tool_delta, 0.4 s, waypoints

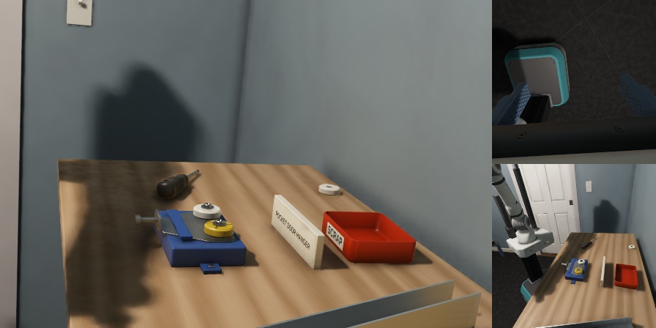R -387 191 636, 0 100 0, -24 0 -97, 110. Base. Camera 344, 2 24 97, 100 -10 0

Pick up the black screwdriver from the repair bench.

R503499501500500500500 B564501539
